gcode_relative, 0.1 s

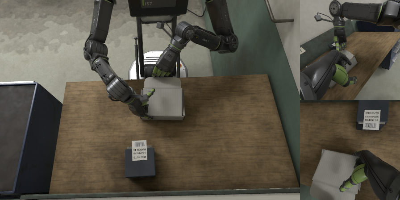R 547 -45 940, -50 59 -63, 73 -9 -67, 77, tips 15 -11 123, 18 118 118, 6 44 74, -10 40 66, -21 39 59. L 395 -22 947, 6 -35 -93, -88 42 -22, 28, tips 15 -14 124, 16 -71 124, 7 -43 74, -10 -40 66, -22 -39 60. Base. Camera 888 -31 1774, -39 -3 -92, 2 100 -4

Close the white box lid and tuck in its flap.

T1 G91 G1 X0.0 Y0.0 Z0.0 A0.0 B0.0 C0.0 S61.8
T1 M100 (index) -0.8 -2.3 1.2
T2 G91 G1 X2.1 Y-0.1 Z-1.6 A-0.1 B-0.5 C-0.2 S39.8
T2 M100 (index) 0.0 -1.9 0.0
